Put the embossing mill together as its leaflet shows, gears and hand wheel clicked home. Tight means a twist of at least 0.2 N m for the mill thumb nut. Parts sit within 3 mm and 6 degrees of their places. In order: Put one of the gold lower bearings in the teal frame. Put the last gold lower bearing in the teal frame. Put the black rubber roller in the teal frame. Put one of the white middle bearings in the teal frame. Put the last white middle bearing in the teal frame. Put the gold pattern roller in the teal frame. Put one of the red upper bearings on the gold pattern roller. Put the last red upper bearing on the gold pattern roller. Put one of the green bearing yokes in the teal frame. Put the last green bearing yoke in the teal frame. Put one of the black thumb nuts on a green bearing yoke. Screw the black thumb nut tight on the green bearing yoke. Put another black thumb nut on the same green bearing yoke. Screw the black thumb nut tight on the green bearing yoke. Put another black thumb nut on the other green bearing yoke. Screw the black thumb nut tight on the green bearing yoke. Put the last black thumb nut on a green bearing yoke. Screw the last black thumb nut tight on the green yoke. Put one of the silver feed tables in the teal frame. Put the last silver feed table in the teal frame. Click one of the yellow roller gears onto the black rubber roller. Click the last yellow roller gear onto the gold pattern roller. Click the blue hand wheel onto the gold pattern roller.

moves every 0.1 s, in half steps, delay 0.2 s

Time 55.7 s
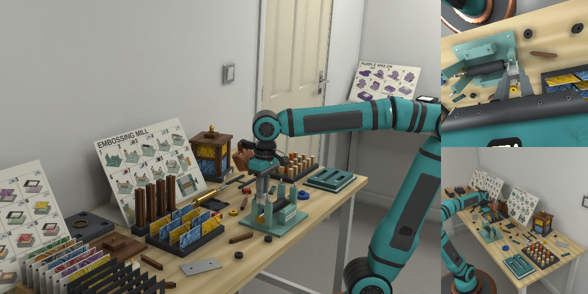C518 R538654614499600501440500420020

R502512501
hold
hold
hold
R501514498
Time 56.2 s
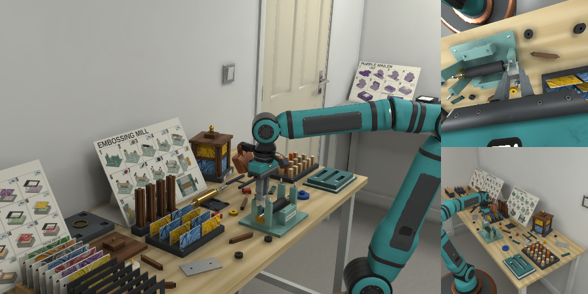C518 R538656614499600501440500420020

R501528498
R501546498
R500556500
R500554500
R499540502
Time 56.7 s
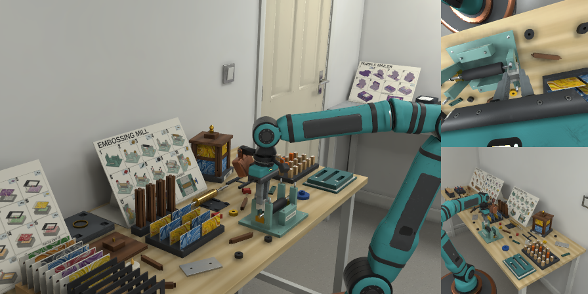C518 R538662614499600501440500420020

R499524502
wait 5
R500510500
R500512500
R500516500
R500520500
hold
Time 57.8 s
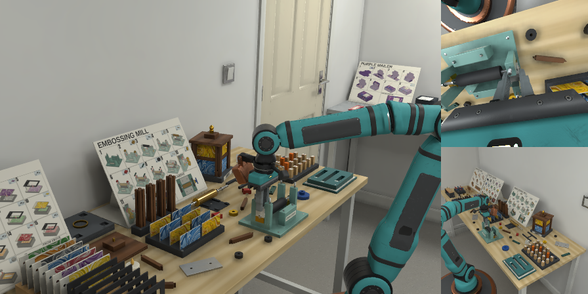C518 R538665614499600501440500420020

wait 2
R500516500
R498512499
hold
R499516497
R499518497
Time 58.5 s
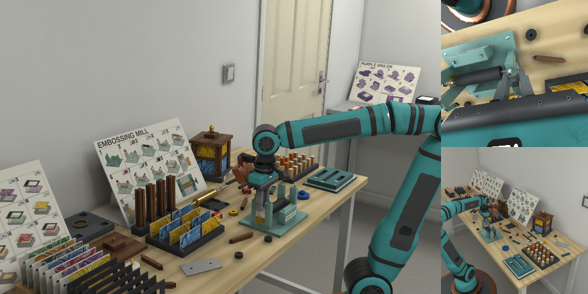C518 R538665614499600501440500420020

hold
R498520499
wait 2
R500518500
R502514501
R503510503
R503512503
R503516503
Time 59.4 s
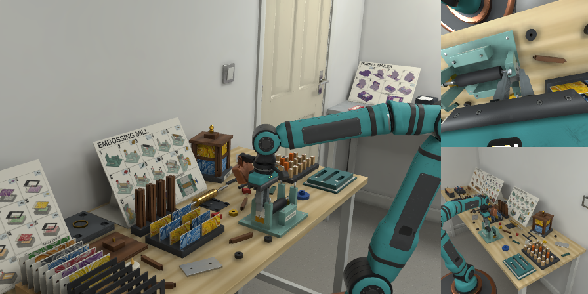C518 R538665614499600501440500420020

R503518503
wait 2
R501518503
R499514502
R497510501
R497514501
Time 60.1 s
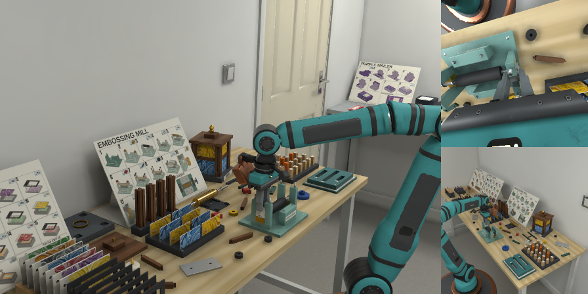C518 R538665614499600500440499420020

R497518501
hold
R499520502
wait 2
R500518500
R503514499
R503510497
